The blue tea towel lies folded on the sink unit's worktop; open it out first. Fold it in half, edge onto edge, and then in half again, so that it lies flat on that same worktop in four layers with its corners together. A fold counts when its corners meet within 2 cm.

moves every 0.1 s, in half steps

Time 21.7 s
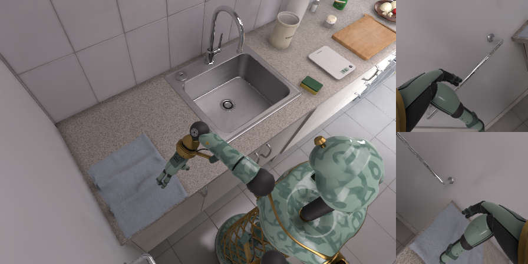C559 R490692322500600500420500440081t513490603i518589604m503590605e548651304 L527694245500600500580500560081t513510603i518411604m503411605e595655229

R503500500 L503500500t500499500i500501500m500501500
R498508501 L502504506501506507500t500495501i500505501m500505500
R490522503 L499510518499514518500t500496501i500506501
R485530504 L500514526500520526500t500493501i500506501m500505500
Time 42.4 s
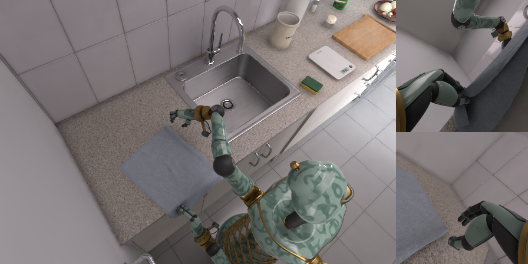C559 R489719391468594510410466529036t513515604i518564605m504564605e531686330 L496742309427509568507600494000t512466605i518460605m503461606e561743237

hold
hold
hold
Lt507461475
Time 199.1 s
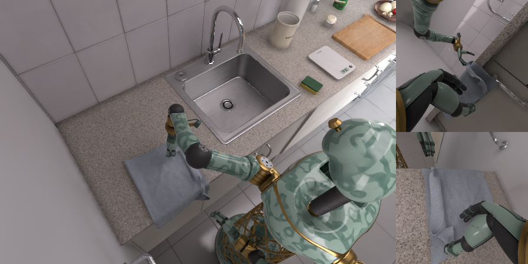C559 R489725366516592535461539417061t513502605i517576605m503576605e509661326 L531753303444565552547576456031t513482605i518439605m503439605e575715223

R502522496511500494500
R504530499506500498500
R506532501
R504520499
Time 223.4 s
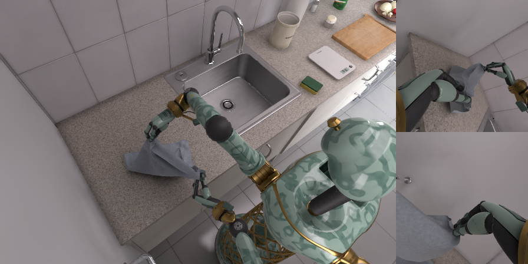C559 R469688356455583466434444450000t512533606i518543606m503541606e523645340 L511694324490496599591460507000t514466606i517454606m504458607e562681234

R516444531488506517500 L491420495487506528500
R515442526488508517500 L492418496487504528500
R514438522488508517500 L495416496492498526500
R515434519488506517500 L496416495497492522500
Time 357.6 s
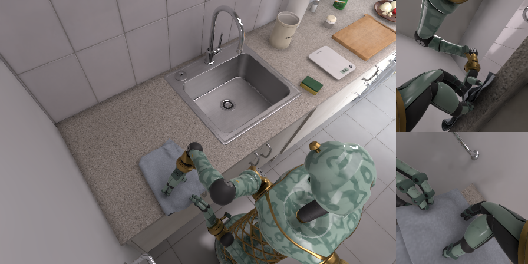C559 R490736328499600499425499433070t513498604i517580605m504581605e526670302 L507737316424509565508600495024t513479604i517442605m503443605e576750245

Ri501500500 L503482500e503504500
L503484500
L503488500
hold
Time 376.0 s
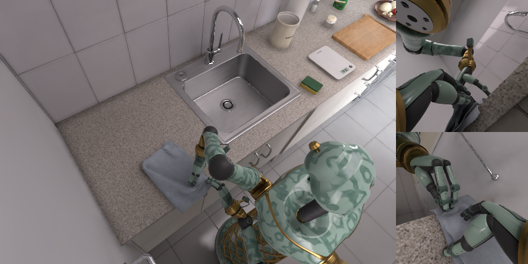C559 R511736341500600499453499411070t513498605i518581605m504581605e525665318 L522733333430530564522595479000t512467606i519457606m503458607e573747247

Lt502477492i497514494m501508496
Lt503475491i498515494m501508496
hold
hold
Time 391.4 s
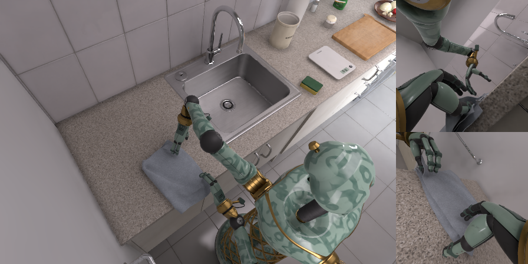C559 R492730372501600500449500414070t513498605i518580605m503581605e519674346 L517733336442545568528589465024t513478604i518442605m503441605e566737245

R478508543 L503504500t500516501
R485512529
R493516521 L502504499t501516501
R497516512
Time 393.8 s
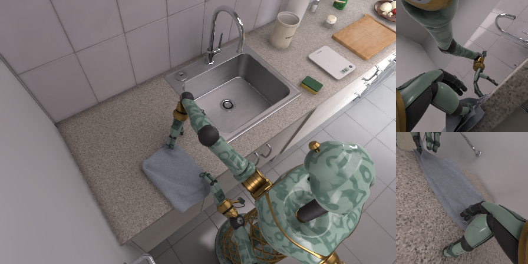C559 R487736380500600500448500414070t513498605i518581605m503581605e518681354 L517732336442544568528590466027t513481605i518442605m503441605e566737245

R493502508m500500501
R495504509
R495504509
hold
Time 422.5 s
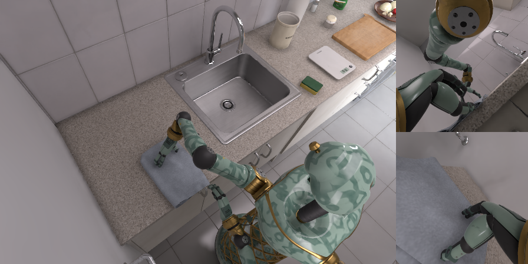C559 R480736359499600499429499429081t513493603i518588605m503590605e513676332 L526733324452545575524589463027t513481605i518442605m503441605e571738231

Rm500497500
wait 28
Rm501497502
hold
hold
Rm500497501
hold
R504504499
Rm500497500
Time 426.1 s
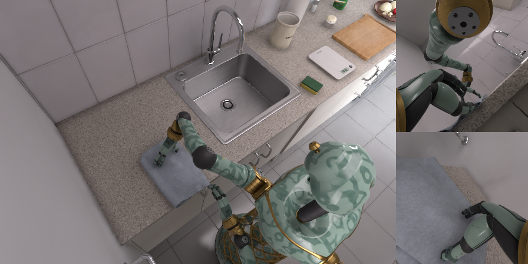C559 R480736359499600499429499430081t513493603i518588605m503590606e514676331 L525733324452545575524589463027t513481605i518442605m503441605e571738231

R503506500
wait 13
Rt500501500
hold
hold
Rt500502500
hold
hold
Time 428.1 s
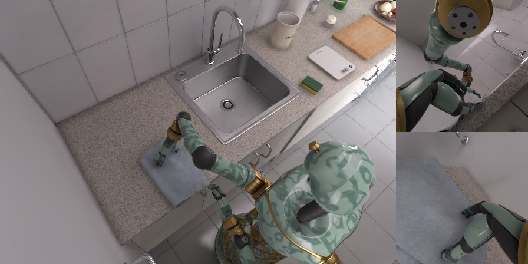C559 R480736359499600500429499429081t513494603i518588605m503590605e513676331 L526733324452545575524589463027t513481605i518442605m503441605e571738231

Rm500497501
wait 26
Rm500497502
hold
hold
hold
hold
Rm500497500
hold
Rm500497500
hold
hold
hold
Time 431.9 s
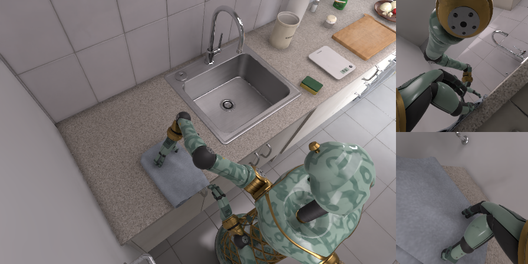C559 R480736359499600499429499429081t513494603i518588605m503590605e513676332 L526733324452545575524589463027t513481605i518442605m503441605e571738231

hold
hold
hold
R504506499
hold
R503506500
hold
Rt501501501
hold
hold
Rt501501500
hold
hold
Rt501500500
hold
Rm501498501
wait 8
Rm500498501
hold
Rt500501500
hold
hold
hold
hold
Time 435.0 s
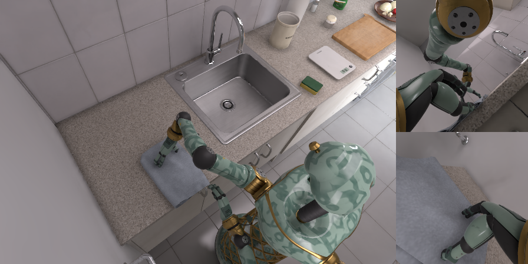C559 R480736359499600500429499430081t513494603i518588605m503590605e513676331 L526733324452545575524589463027t513481605i518442605m503441605e571738231

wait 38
Rm500497500
hold
hold
hold
hold
hold
Rm500498501
hold
hold
Ri500502500m500498502
hold
Ri500501500
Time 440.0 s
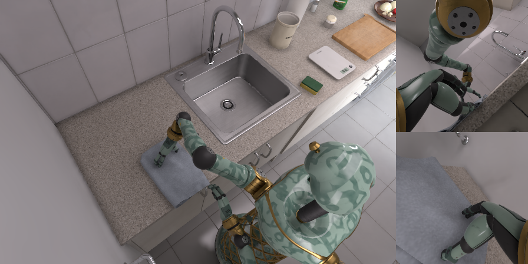C559 R480736359499600500429499430081t513494603i518589604m503590605e513676331 L526733324452545575524589463027t513481605i518442605m503441605e571738231

R503508500
Rm500497501
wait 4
Rm501497500
hold
hold
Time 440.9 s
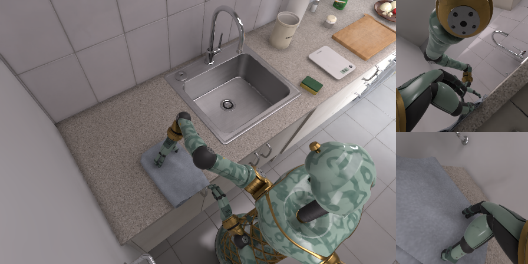C559 R480737359499600499429499430081t513493603i518590604m504589605e513676332 L526733324452545575524589463027t513481605i518442605m503441605e571738231

Rt501500500m500498501
hold
hold
hold
hold
hold
hold
Rt500501500
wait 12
Rm500497502
hold
hold
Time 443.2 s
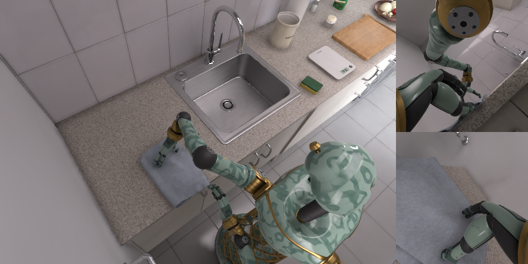C559 R480736359499600499429499429081t513494603i518590604m503590606e513676332 L526732324452545575524590463027t513481605i518442605m503441605e571738231

L492498493
R503506500 L483498485
L478498482
Rm500497500 L478498482
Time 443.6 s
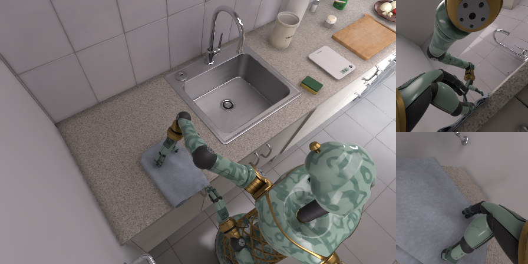C559 R480736359499600499429499429081t513494603i518590604m503590606e513676332 L522732321452545575524589463027t513481605i518442605m503441605e571738230

L478498482
L482498484
L490500490
L498500497
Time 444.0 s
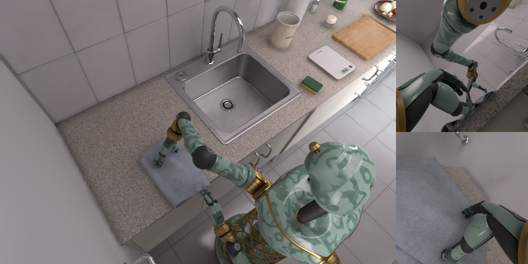C559 R480736359499600499429499429081t513494603i518590604m503589605e513676332 L518732318452545575524589463027t513481605i518442605m503441605e572739230

hold
hold
hold
hold
Rt501500500
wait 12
Rm501498501
hold
hold
R504506499
hold
Rm500497501
hold
hold
hold
hold
hold
hold
hold
hold
hold
Rm500497502
hold
hold
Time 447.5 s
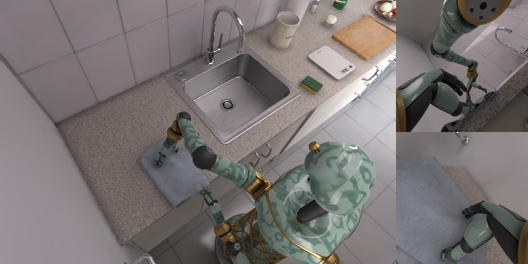C559 R480736359499600499429499430081t514493603i518590604m503590606e514676331 L518732318452545575524589463027t513481605i518442605m503441605e572739230

R503508500
Rm501497501
R503506500
Rm501497500
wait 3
Rt500501500
hold
hold
Rm500498501
hold
hold
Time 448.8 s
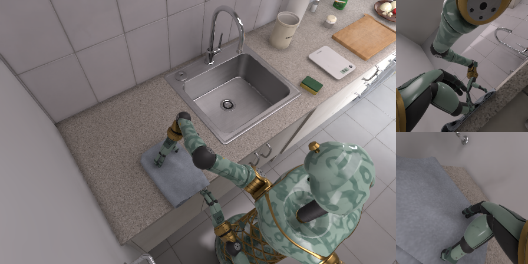C559 R480736359499600499429499430081t514493602i518590604m503590605e513676331 L518732318452545575524589463027t513481605i518442605m503441605e572739230

hold
R503506500
hold
hold
hold
hold
Rm501497501
Rt499500500
hold
hold
Rm500497501
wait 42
Rt499501500
hold
hold
hold
hold
hold
hold
hold
hold
hold
hold
hold
hold
hold
Rt500501500
hold
hold
hold
Rm500496501
hold
hold
hold
hold
hold
hold
hold
hold
Rm500497501
hold
hold
hold
hold
hold
hold
hold
hold
hold
hold
hold
hold
hold
hold
hold
hold
hold
hold
hold
hold
hold
Rm501497502
hold
hold
hold
hold
hold
Rm500497500
hold
hold
hold
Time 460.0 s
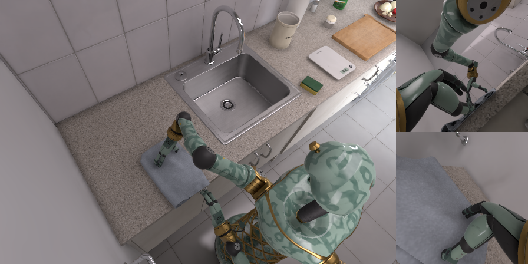C559 R480737359499600499429499430081t513494602i518590604m504590605e513676332 L518732318452545575524589463027t513481605i518442605m503441605e572740230

Rm500497501
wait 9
Rt501500500
hold
hold
hold
hold
hold
Rt500501500
hold
hold
hold
hold
hold
hold
R501506504
R498506507
R497506510
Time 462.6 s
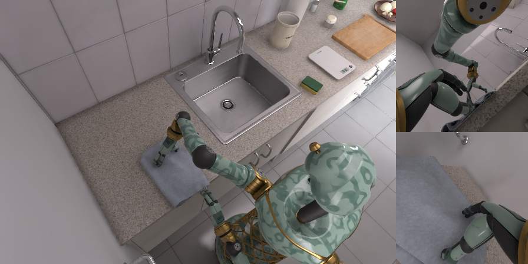C559 R479736360499600499429499429081t514494602i518590604m505590605e513677332 L518732318452545575524590463027t513481605i518442605m503441605e572739230

R494506512
R494506512
R497504510m498496501
hold
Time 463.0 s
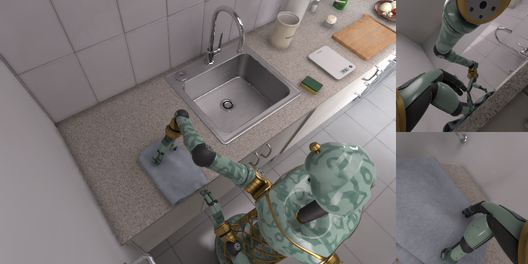C559 R478736362499600499429499429081t514494602i518590604m504590605e513678334 L518732318452545575524589463027t513481605i518442605m503441605e572739230

R501506502
hold
Rt499500500
Rm498497501
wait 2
R503494500502500499500
R504488502
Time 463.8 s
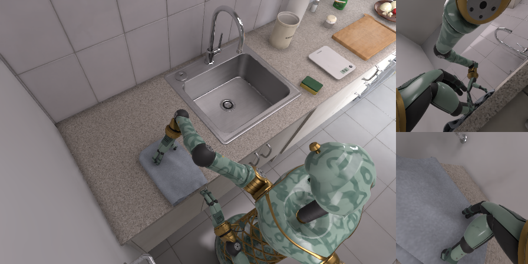C559 R478736362499600499429499429081t514493602i518590604m503588606e513677334 L518732318452545575524589463027t513481605i518442605m503441605e572739230

R504480499t499498501m499498501
R508472494t499497501m501502499
R509478493t500497501
hold
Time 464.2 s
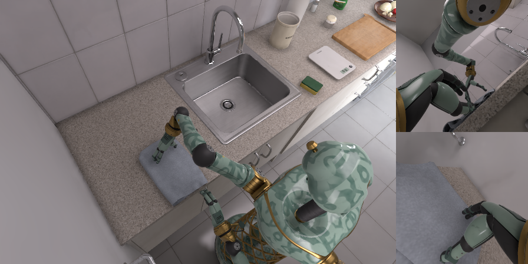C559 R478732362499600500429500429081t513490603i518590604m503588605e514675333 L518732318452545575524589463027t513481605i518442605m503441605e572739230

Rt500499500
hold
hold
hold
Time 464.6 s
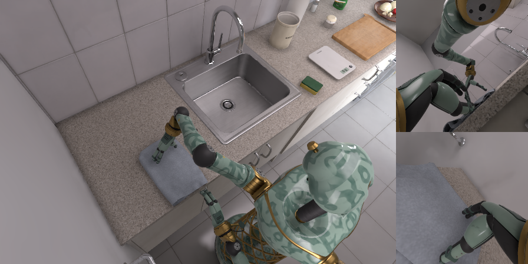C559 R478732362500600500429500429081t513490603i518590604m503589605e514675333 L518732318452545575524589462027t513481605i518442605m503441605e572739230

hold
R510494480500496500500t500511501i500491501m500493500
R516488459502492499500t500517501i500485501m500487500
R519486452502488499500t500516501i500486501m500487500
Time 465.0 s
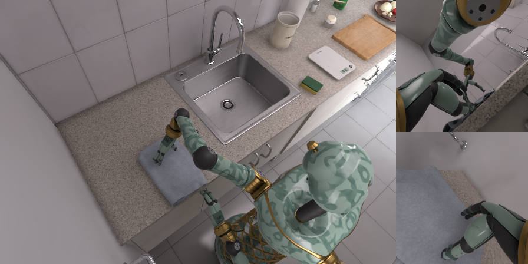C559 R480731357500600500431500427071t513498604i518581605m503583605e515674329 L518732318452545575524589462027t513481605i518442605m503441605e572739230

R519486452500488500500t500514500i500488500m500488500
R517486454500488500500t500513500i500488500m500488500
R517486454500488500500t500512500i500488500m500488500
R517488454499488498500t500511500i500488500m500488500
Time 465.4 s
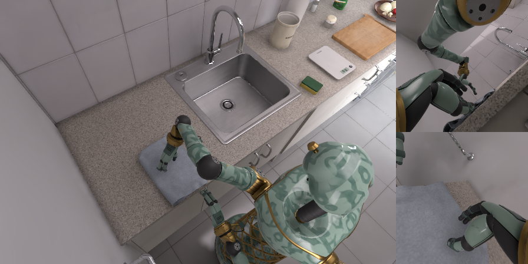C559 R483728347500600501438501421040t513514604i518566605m503568605e518671320 L518732318452545575524589463027t513481605i518442605m503441605e572739230

R517490454499490498500t500510500i500488500m500488500
R517494454500488500500t500509500i500494500m500488500
R519496452498486501500t500502500i500494500m500495500
R520498454498486501500t500503500m500496500
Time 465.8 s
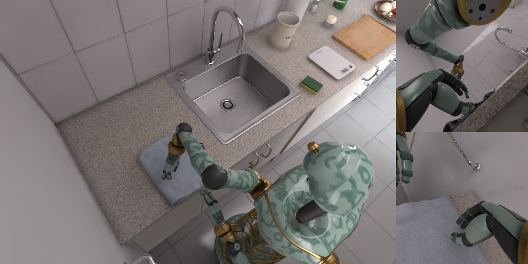C559 R486726337500600501446501416019t513524604i518556606m503555605e521670312 L518732318452545575524589463027t513481605i518442605m503441605e572739230

R518500455500486500500t500500499m500499500
R518502455500486500500t500505499i500496499m500498500
R518502455499486498500t500499500i500499500m500499500
R518502458499486498500t500503500i500497499
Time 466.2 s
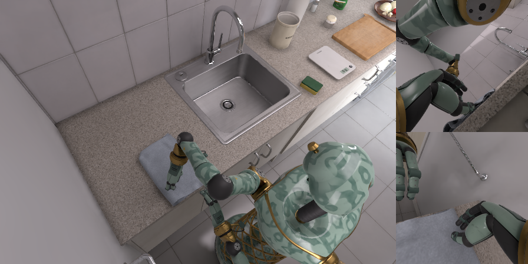C559 R489726327500600501455501411014t513526604i518551605m503553605e525669305 L518732318452545575524589463027t513481605i518442605m503441605e572739230

R515502463500488500500t500500501i500501500
R512504473500492500500t500502500i500499500m500499500
R511504481t500500501i500502500
R507504489i500501500
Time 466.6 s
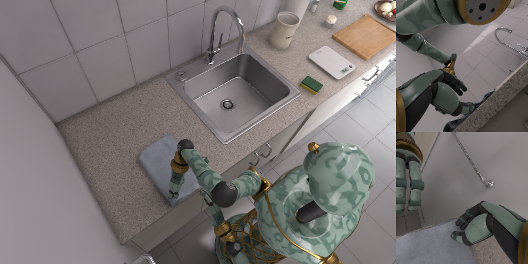C559 R492727320500600501461501408013t513527604i518551605m503552605e528670301 L518732318452545575524589463027t513481605i518442605m503441605e572739230

R505506494t500499500
R505506494m500501500
R505506494
hold
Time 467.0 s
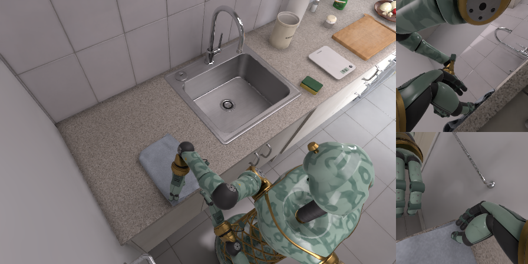C559 R492729319500600501461501408014t513526604i518552605m503553605e528670299 L518732318452545575524589463027t513481605i518442605m503441605e572739230

hold
hold
R502506499
R500512497
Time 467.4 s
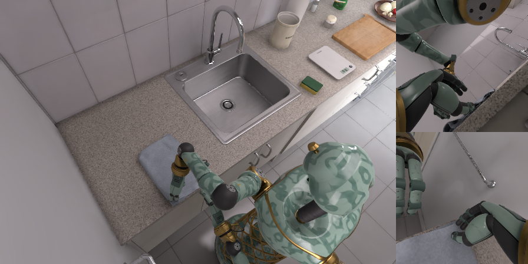C559 R492729319500600501461501408014t513526604i518552605m503553605e528671299 L518732318452545575524589463027t513481605i518442605m503441605e572739230

R500514497
R502512499
R503510500
R503508500
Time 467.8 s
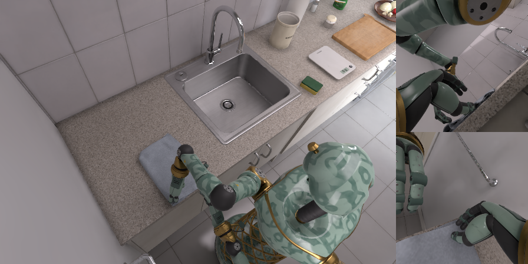C559 R492733319500600501461501408014t513526604i518552605m503553605e527672299 L518732318452545575524589463027t513481605i518442605m503441605e572739230

R503508498
R503508498
hold
hold
hold
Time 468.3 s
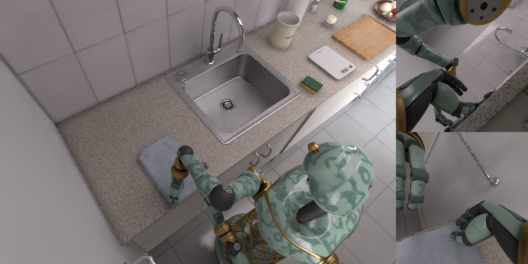C559 R492734318500600501461501408014t513526604i518552605m503553605e526672299 L518732318452545575524589463027t513481605i518442605m503441605e572739230

R500500497
R498500497
R496500495
R496500495
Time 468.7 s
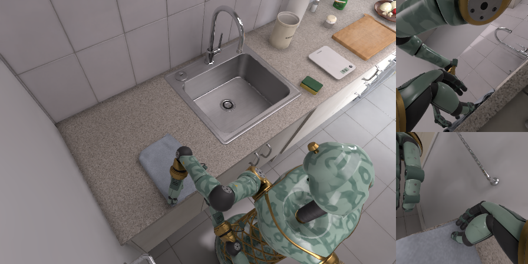C559 R490734317501600501461501408014t513526604i518552605m503553605e526673299 L518732318452545575524589463027t513481605i518442605m503441605e572739230

R496502495
R496502495
R499504496
R500504497
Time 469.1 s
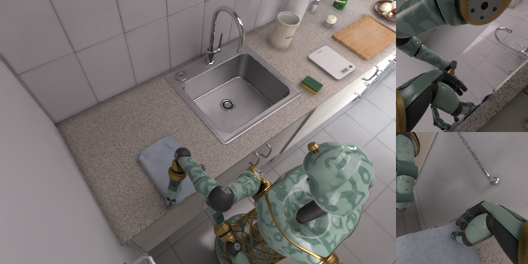C559 R489735317500600501461501408014t513526604i518552605m503553605e526673299 L518732318452545575524589463027t513481605i518442605m503441605e572739230

hold
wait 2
R506500501
R507500502
R508500504
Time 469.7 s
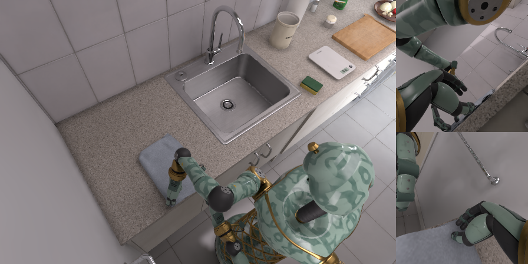C559 R489735317500600501461501408014t513526604i518552605m503553605e525673299 L518732318452545575524589463027t513481605i518442605m503441605e572739230

R511500504
R511500504
R509498505
R508498504
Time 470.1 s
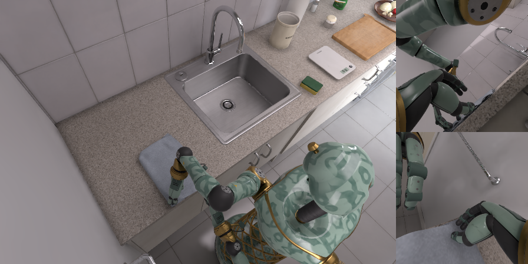C559 R491735318500600501461501408014t513526604i518552605m503553605e526673299 L518732318452545575524589463027t513481605i518442605m503441605e572739230

R508500504
hold
hold
hold
R504502499
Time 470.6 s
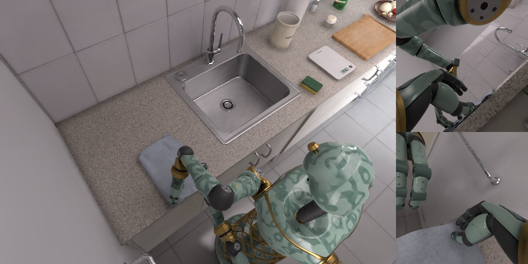C559 R492735318500600501461501408014t513526604i518552605m503553605e526673299 L518732318452545575524589463027t513481605i518442605m503441605e572739230

R504504499
R503506500
R503506500
R503506500
